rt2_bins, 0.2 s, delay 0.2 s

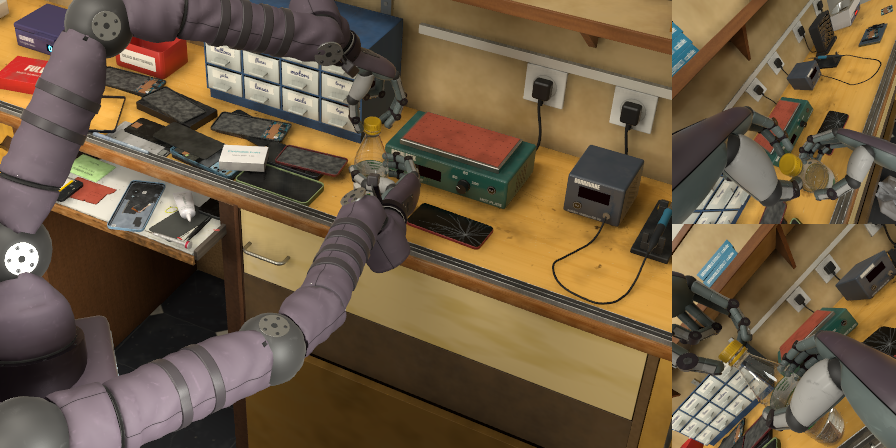R 691 439 122, -23 97 -12, 97 23 0, 54, tips 15 8 140, 22 76 141, 5 76 141, -12 77 136, -28 72 121. L 691 439 214, -1 -1 -100, -98 -21 1, 38, tips 15 -15 139, 24 -68 140, 6 -68 140, -9 -32 70, -22 -32 62. Camera 175 -1167 1273, 21 77 -61, 96 -27 1

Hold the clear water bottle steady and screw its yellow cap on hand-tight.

0 128 127 128 128 128 128 169 128 128 128 128 128 128 128 128 128 128 128 128 128 128 128 129 128 128 128 126 194 172 128 128 128 128 128 128 128 128 128 128 128 128 128 128 128
